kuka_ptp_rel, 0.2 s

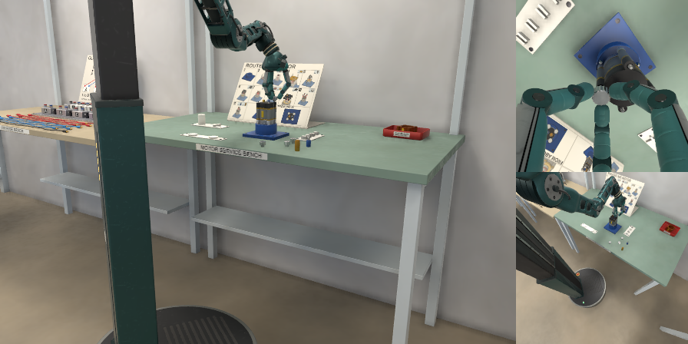R joints -46 40 61 -39 -94 -103, 489 324 1005, -1 0 -100, -81 59 1, 21, tips 0 -20 151, 16 9 151, -16 9 152. Torso joints 826. Base. Camera -227 -1204 1166, 38 89 -26, 92 -39 0

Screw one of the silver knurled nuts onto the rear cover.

PTP_REL {A1 1.75, A2 -5.99, A3 10.61, A4 9.28, A5 11.43, A6 -24.28}
GRIP(20.8)
